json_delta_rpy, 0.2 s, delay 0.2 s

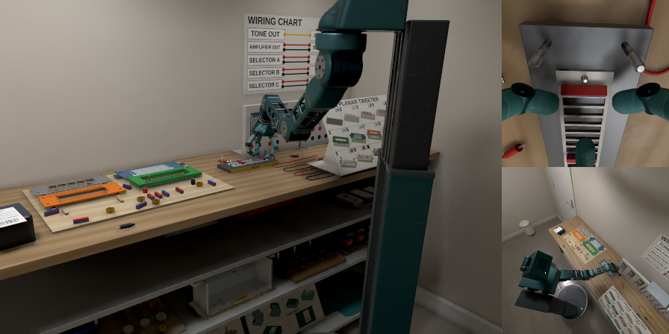R 356 -507 34, 12 13 -98, -31 95 9, 50, tips 0 -34 138, 30 17 139, -27 16 137. Base. Camera 137 1162 503, 14 -95 -29, -99 -16 2

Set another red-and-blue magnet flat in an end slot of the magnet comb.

{"arm": {"position": {"x": 0.8, "y": 1.1, "z": 13.8}, "thumb": {"thumb_x": 0.0, "thumb_y": 1.0, "thumb_z": -1.2}, "index": {"index_x": -1.2, "index_y": -1.1, "index_z": -0.9}}}
